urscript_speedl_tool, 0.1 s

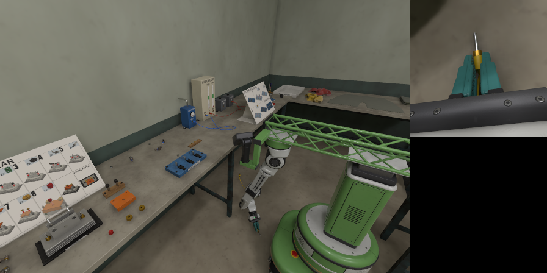R 389 1485 971, 19 77 -61, -95 0 -30, 13. Base. Camera 1504, -2 48 88, 100 5 0

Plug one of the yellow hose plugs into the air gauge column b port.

speedl(in_tool([0.000, 0.000, 0.000, 0.00, 0.00, 0.00]), a=5)
rq_move(255)
set_base([0.000, 0.000, 0.00])
